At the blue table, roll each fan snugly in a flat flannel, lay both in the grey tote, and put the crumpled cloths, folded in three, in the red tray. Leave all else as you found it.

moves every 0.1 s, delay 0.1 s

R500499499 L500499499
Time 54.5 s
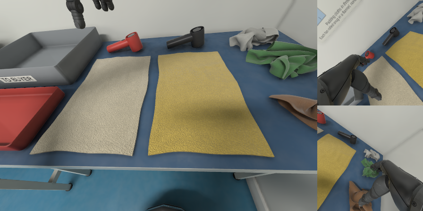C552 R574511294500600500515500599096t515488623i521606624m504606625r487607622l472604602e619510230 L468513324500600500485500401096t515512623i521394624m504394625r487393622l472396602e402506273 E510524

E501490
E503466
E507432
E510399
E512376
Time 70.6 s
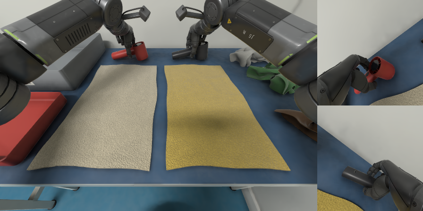C548 R537554382499598518498482598038t515519624i524573626m506571625r490541566l479539560e577529281 L470554381500599517500517401036t515480624i524429625m506429625r490460566l478461559e429528282 E500520

Ri500494500m500499500 Lt500498500i500501500m500501500
Ri500494500 Lt501489498i499504499m500505498r500500498l501500499
Rt500501500i500499500m500499500 Lt502480495i499508497m499508496r500500497l501500497
Rt500510499i499497499m500495499r500500499l500500499 Lt502477494i499511497m499511496r500500497
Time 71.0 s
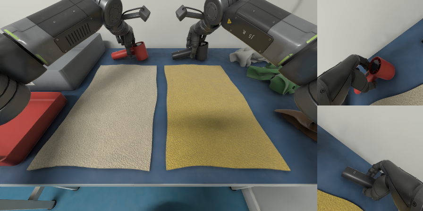C548 R537554382499598518498482598037t515516624i524567626m506569626r490541566l479539560e577529281 L470554381500599517500517401033t515479624i524431625m506430625r490460565l479461559e429528282 E500520

Rt501519497i499493498m500491497r500500497l500500497 Lr500500497l501500497
Rt502525494i499489497m499489496l501500497 Lt501478494i499512497m500512496r500500497
Rr500500497 Lr500500497l500500498
Rt502524494i498487496m499487495r500500497l501501497 Lr500500497l500500498
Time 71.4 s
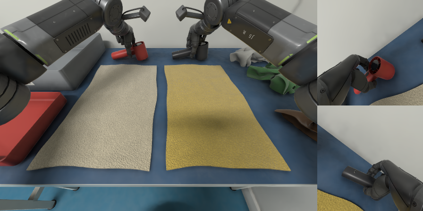C548 R538554382499598518498482598033t515520624i524568626m506568625r490541563l479539557e577529281 L470555381500599517500517401031t515478624i524432625m506431625r490460562l479461555e429528282 E500520

hold
Rr500500497 Lr500499497l500499498
R499497497t501524494m500488496r500501497l500500498
R499496496
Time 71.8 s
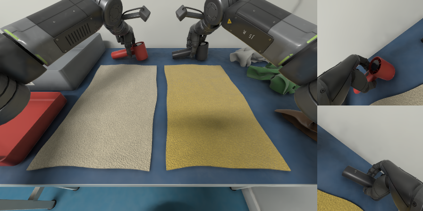C548 R537554382499598518498482598032t516520624i523567625m506567625r490541560l479540554e577529281 L470554381500599517500517401031t515478624i524432625m507431625r490460558l479460553e429528282 E500520

Rr500501497l500500498 Lr499499498l500499499
hold
L500499498
Rr499501499l500501499 Lt502478494r500498499l500499499
L500498498
R500494498 L500494498
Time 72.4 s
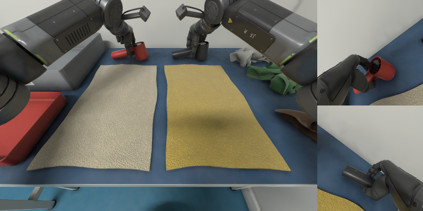C548 R537554381499598518498482598032t515520624i523567625m506567626r490542557l479540552e577528281 L470555381500599517500517401031t515478624i524432625m507431625r490458556l478459551e429528282 E500520

R500488497 L500488496
R500481493499501500500 L500481493e503489497
R499477489 L500477489501499500500e500488497
R499479486 L500478486
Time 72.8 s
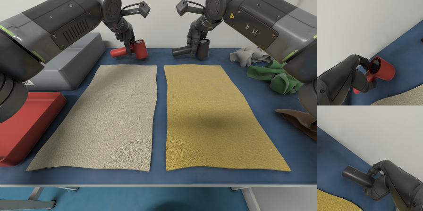C548 R537550381499598518498482598032t515520624i523567625m506567626r490542556l478541551e577527281 L470551380500599517500517401031t515478624i524432625m507431625r490457556l478458551e429526281 E500520

R500485483500500499500 L500485483
R500493478 L500492478
R500496471 L500497471
R500498462 L500498462
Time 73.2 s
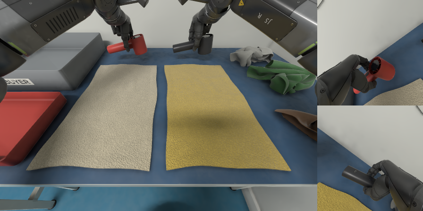C548 R537545375500599517498483598032t515520624i523567625m506567626r490542556l478541551e581523279 L470545374499598518501518402031t515478624i524432625m507431625r490457556l478458551e424522279 E500520

R501497455e532496485 L499498455e469497487
R500497448 L500498449e468495484
R500497445 L500498445
R500499444 L500499444
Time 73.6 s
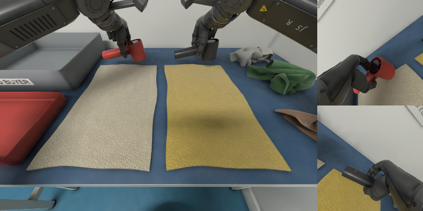C548 R537544359500598518498482598032t515520624i523567625m506567626r490542556l478541551e594522273 L470545359500598519501519402031t515478624i524432625m507431625r490457556l478458551e412521274 E500520

R500499445 L500499444
R500499447 L500499447e479498486
R500498451 L500498451e483496487
R500498458 L500498458e487496488
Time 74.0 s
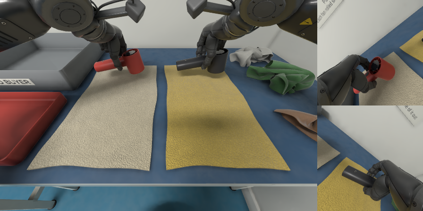C548 R537545339500598518498482598032t515520624i523567625m506567626r490542556l478541551e604521266 L470546338500598519501519402031t515478624i524432625m507431625r490457556l478458551e401520268 E500520

R499498465 L500499465e489498491
R499501473 L500502473t503477494m499511497e492500494
R500502478 L500503478
R500505480 L501505480
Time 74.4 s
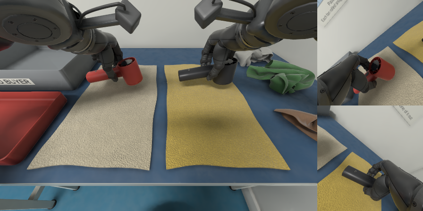C548 R537545325500598518498482598032t515520624i523567625m506567626r490542556l478541551e609521262 L470546324500598518501518402031t515478624i524432625m506431625r490457556l478458551e397519263 E500520

R500508482 L500508482
R500511485 L500511485
R499512488 L500512487
R500511491 L500511491
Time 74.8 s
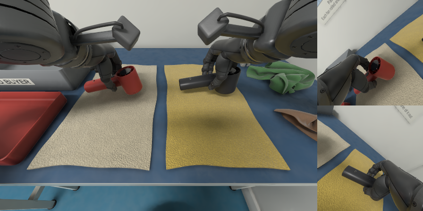C548 R537548318500598517498483598032t515520624i523567625m506567626r490542556l478541551e612522260 L470549318500598518501518402031t515478624i524432625m506431625r490457556l478458551e395520262 E500520

R500508494 L500508494
L500504497
Rt501524494i499488497m499488495r500501499l500501500
hold
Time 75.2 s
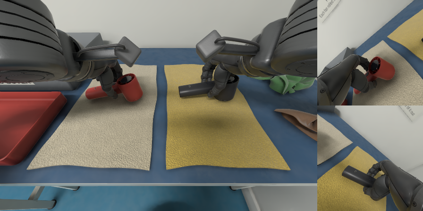C548 R537552316500599517498483599032t515520624i523567625m506567626r490542556l478541551e613523260 L470553315500598518501518402031t515478624i524432625m506431625r490457556l478458551e394521262 E500520

hold
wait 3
R500499500500501500500
hold
hold
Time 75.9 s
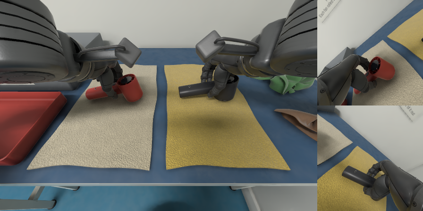C548 R537552316500599517499483599032t515520624i523567625m506567626r490543556l478542551e613523260 L470553315500598518501518402031t515478624i524432625m506431625r490457556l478458551e394521262 E500520

hold
R500499498500499500500t501519496i499491498m500490496 L499499499500501499500t501482495i498509498m500509497
R500501498t500507499i500496499m500496499 Lt500493499i499503499m500503499
Rt500499500i500501500m500501500 L499500499t500501500i500499500m500499500
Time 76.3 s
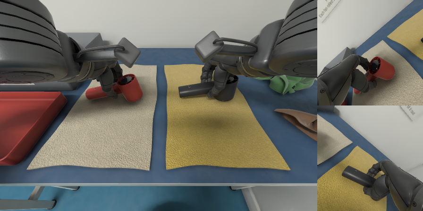C548 R537552316500599517498483599032t515520624i523567626m506567626r490543556l478542551e613523260 L470553315500598518501518402032t515478624i524432625m506431625r490457556l478458551e394521262 E500520

R499500499501500500500t500499500m500501500 Lt500501500
Rt500499500i500502500m500502500 Lt500501500i501498500m500498500
Rt500499500i500502500m500502500 Lt500502500i500498500m500498500
Rt500496500i500506500m500506500r500499501l500500501 Lt500504500i500495500m500494500r500501501l500500501
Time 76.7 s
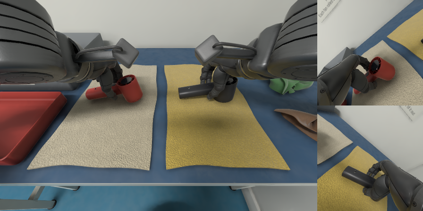C548 R537553316500598518498482598037t515517625i524569626m506569626r490543556l478542551e613524260 L470554315501598518501518402036t515481624i524430625m506429625r490457556l478458551e393522262 E500520

R500499499t500491500i500512500m500512500r500498504l501498503 Lt500510500i500489500m500489500r500502504l500502504
Rt500492500i500511500m500512500l501497504 Lt500507500r500501503l500501503
Rt500497500r500499506l500499504 Lr500501506l500501504
Rt500501500m500503499l500500502
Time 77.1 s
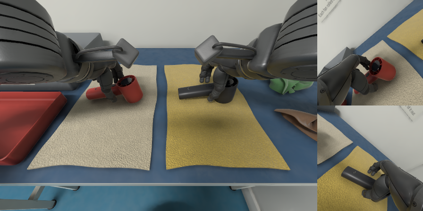C548 R537553316500598518498482598057t515509625i524581626m506581626r490541559l478540554e613524260 L470554315501598518501518402055t515489624i524419625m506419625r490458559l478459554e393522262 E500520

Rr500500502l500500502 Lr500500504l501502504
Rr500500502 Lr500500502
Rr500500502l501500502 Lr500500502l501501503
hold
R500495499m500499500r500499502l501499502 L499496499499500500500t500499500i499501500m500501500r500501502
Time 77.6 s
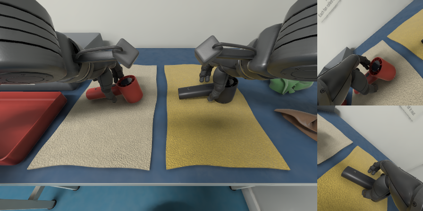C548 R537553316500598518498482598056t515511625i524582626m506583625r490541564l478540557e613524260 L470554315501598518501518402056t515489624i524418625m506418625r490459564l478461558e393522262 E500520

R500489499t500506500i500497500m500497500 L499490499t500492499i499504500m500503499r500501500
R500481499499500500500t500502500i500498500m500498500 L499481499t500497500i500502500m500502500r500501501
R500474498t500503500e495486499 L500473498499500500500t500495500i500503500m500503500e506487498
R500470498498501500500t501511498i500494499m500494499r500501498l500501499 L500469498t501488499i500506500m500507499r500499498l500499498e506485498
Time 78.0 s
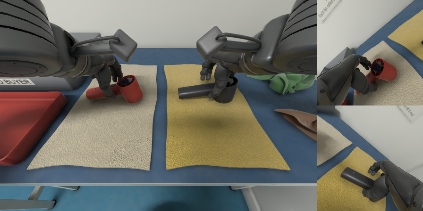C548 R537550316500599517498483599051t515514625i524580626m506580625r490540566l479539559e612523260 L469551315500599517501517401049t515484624i523421625m506420625r490460566l479461559e393521262 E500520

R500471498t501520497i499490499m500490498r500500497l501500497 L500470498498500501500t501482497i499510499m500510498r500500497l501500497e506485498
R500476498t500502500i500498500m500499500r500500501l500500501 L499476498t500503500i500499500m500499500r500500501l500500501
R500485498498500500500t499492501i500504500 L500484498498500500500r500500502l500500502
R501489497498499500500r500500502l500500502 L501489497498501500500r500500502l500500502
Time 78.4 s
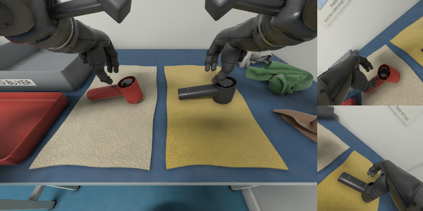C548 R537540316500599515499485599031t516527623i523573625m506573624r490540564l479539557e610517260 L469541315500599515500515401030t516472623i523428625m506427624r490460564l479461557e395515261 E500520

R501493493498498500500 L504493495498502500500
R504497490498495500500 L508498492498505501500
R507500487498492500500 L512500490498509501500
R510501484497489499500 L517501487497512501500
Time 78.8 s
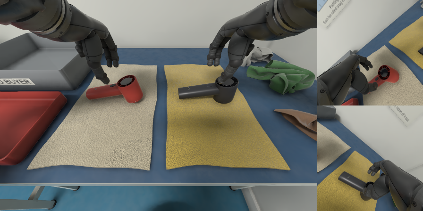C548 R538537313500599512496488599047t515516624i523578625m506578625r490540566l479539559e611516258 L471538313500599512497512401047t515484624i524422625m506422625r490460566l479461559e397514261 E500520

R511501481497487499500 L521500484497514501500
R512501479497485499500 L524500481497516501500
R513502476497484499500 L526500480497518501500
R515502475497482499500 L528501479497520501500e509500507
